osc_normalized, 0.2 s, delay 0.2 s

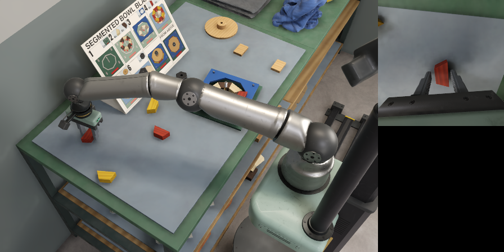R 736 247 37, 2 2 -100, 99 16 2, 44. Camera -18 739 1162, 34 -50 -80, -84 -55 -1

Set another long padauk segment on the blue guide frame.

[0.000, 0.000, 0.000, 0.000, 0.000, 0.000, 0.21]
